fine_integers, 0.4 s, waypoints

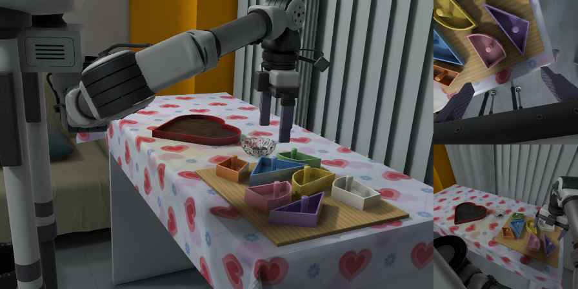R 615 -182 200, 0 0 -100, 0 -100 0, 110. Base. Camera 290 -1044 456, 22 92 -31, 97 -22 4
61494,-18158,19993,31408,3,2,11000,0,0,0

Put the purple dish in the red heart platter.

61462,-18211,20006,31418,1,9,11000,524,3479,3
